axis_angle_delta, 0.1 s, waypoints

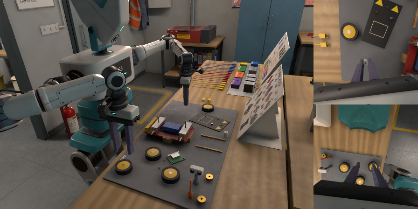R 340 -295 177, 0 0 -100, -100 0 0, 45. L 364 302 75, 1 0 -100, 20 -98 0, 16. Base. Camera 732 -789 658, -41 79 -46, 90 43 -5

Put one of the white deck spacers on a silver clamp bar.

right position: 0.1 0.0 0.0; rotation: 0.96 0.15 -0.24 0.3
left position: -2.7 -10.4 3.1; rotation: -0.02 0.02 -1.00 17.9; gripper: 0.0
base: 0.0 0.0 0.0
